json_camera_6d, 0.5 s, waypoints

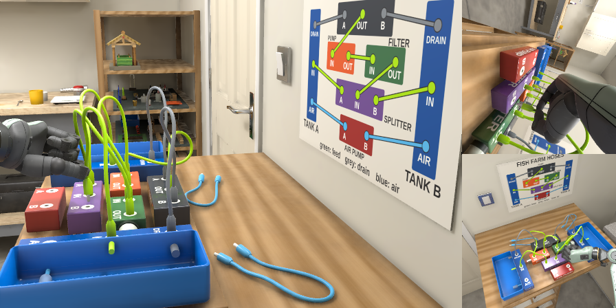R -246 28 870, 88 27 40, -35 -23 91, 0, tips 22 46 129, 25 63 132, 8 54 76, -14 52 68. Base. Camera 371, 0 -97 -25
{"arm": {"position": [-0.246, 0.028, 0.870], "rotation": [-0.336, 0.936, 0.108, -0.347, -0.230, 0.909], "gripper": 0.000, "thumb": [0.022, 0.046, 0.129], "index": [0.025, 0.063, 0.132], "middle": [0.008, 0.054, 0.076], "ring": [-0.014, 0.052, 0.068]}, "base": [0.000, 0.000, 0.000]}

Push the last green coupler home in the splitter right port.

{"arm": {"position": [-0.246, 0.032, 0.870], "rotation": [-0.364, 0.919, 0.153, -0.326, -0.280, 0.903], "gripper": 0.000, "thumb": [0.027, 0.072, 0.112], "index": [0.031, 0.039, 0.113], "middle": [0.008, 0.054, 0.076], "ring": [-0.014, 0.052, 0.067]}, "base": [0.000, 0.000, 0.000]}
